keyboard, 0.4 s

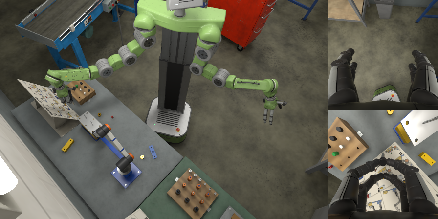R -614 1299 828, 0 100 1, 15 1 -99, 11, tips 19 -14 146, 18 13 146, -18 5 144, -18 -5 143. L 763 1243 712, 42 87 -27, -61 5 -79, 126, tips 18 74 147, 18 -74 147, -18 -74 147, -18 74 147. Base. Camera 1505, 3 86 51, 100 -4 0

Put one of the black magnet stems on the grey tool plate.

R> d63 r18 s87 e10 x11
